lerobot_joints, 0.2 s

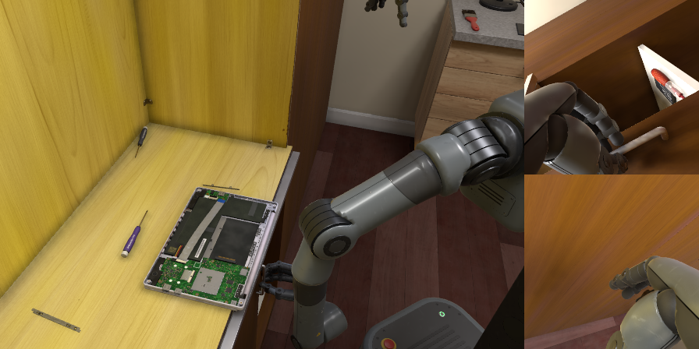R joints 106 44 -56 84 -105 100 -120, 533 33 1159, 0 0 -100, 100 0 0, 96, tips 17 -13 122, 29 106 124, 6 107 125, -18 107 121. L joints 20 66 -113 73 -71 -84 94, 342 466 559, 73 65 -20, -67 75 -1, 9, tips 17 -34 124, 25 -60 125, 6 -59 125, -13 -57 121. Torso joints 543. Camera -317 909 1582, 66 -41 -63, -50 -87 4
{"right_j1.pos": 105.6, "right_j2.pos": 43.8, "right_j3.pos": -55.5, "right_j4.pos": 83.8, "right_j5.pos": -104.6, "right_j6.pos": 99.7, "right_j7.pos": -120.4, "right_grip.pos": 100, "right_thumb_x.pos": 16.8, "right_thumb_y.pos": -12.7, "right_thumb_z.pos": 121.9, "right_index_x.pos": 29.1, "right_index_y.pos": 105.9, "right_index_z.pos": 123.5, "right_middle_x.pos": 5.6, "right_middle_y.pos": 107.0, "right_middle_z.pos": 124.6, "right_ring_x.pos": -18.0, "right_ring_y.pos": 106.8, "right_ring_z.pos": 121.1, "left_j1.pos": 20.0, "left_j2.pos": 66.2, "left_j3.pos": -112.7, "left_j4.pos": 72.7, "left_j5.pos": -70.8, "left_j6.pos": -84.1, "left_j7.pos": 94.3, "left_grip.pos": 9, "left_thumb_x.pos": 17.2, "left_thumb_y.pos": -33.8, "left_thumb_z.pos": 124.1, "left_index_x.pos": 24.6, "left_index_y.pos": -59.7, "left_index_z.pos": 124.8, "left_middle_x.pos": 5.6, "left_middle_y.pos": -58.7, "left_middle_z.pos": 124.9, "left_ring_x.pos": -13.4, "left_ring_y.pos": -56.8, "left_ring_z.pos": 121.3, "t1.pos": 542.9}

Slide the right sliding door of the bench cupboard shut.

{"right_j1.pos": 105.5, "right_j2.pos": 43.8, "right_j3.pos": -55.5, "right_j4.pos": 83.8, "right_j5.pos": -104.6, "right_j6.pos": 99.7, "right_j7.pos": -120.4, "right_grip.pos": 100, "right_thumb_x.pos": 16.8, "right_thumb_y.pos": -12.7, "right_thumb_z.pos": 121.9, "right_index_x.pos": 29.1, "right_index_y.pos": 105.9, "right_index_z.pos": 123.5, "right_middle_x.pos": 5.6, "right_middle_y.pos": 107.0, "right_middle_z.pos": 124.6, "right_ring_x.pos": -18.0, "right_ring_y.pos": 106.8, "right_ring_z.pos": 121.1, "left_j1.pos": 20.3, "left_j2.pos": 66.2, "left_j3.pos": -112.5, "left_j4.pos": 73.2, "left_j5.pos": -70.7, "left_j6.pos": -83.9, "left_j7.pos": 93.7, "left_grip.pos": 0, "left_thumb_x.pos": 17.2, "left_thumb_y.pos": -34.8, "left_thumb_z.pos": 124.1, "left_index_x.pos": 23.6, "left_index_y.pos": -53.7, "left_index_z.pos": 124.8, "left_middle_x.pos": 5.6, "left_middle_y.pos": -52.7, "left_middle_z.pos": 124.9, "left_ring_x.pos": -13.4, "left_ring_y.pos": -51.8, "left_ring_z.pos": 121.3, "t1.pos": 542.9}
